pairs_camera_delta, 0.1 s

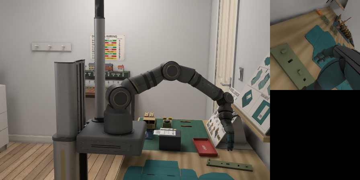R 428 251 1379, -1 99 17, -14 17 -98, 73, tips 12 -3 104, 17 81 105, 4 82 105. Base. Camera 566, 1 -99 -17

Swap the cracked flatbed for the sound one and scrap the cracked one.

position x=+0 y=+36 z=-19 rotation rx=-0.2 ry=+8.4 rz=+1.4 grip=+1 thumb thumb_x=+0 thumb_y=+1 thumb_z=+0 index index_x=+0 index_y=+0 index_z=+0 middle middle_x=+0 middle_y=+0 middle_z=+0 | base forward=+0 left=+0 turn_left=+0.0
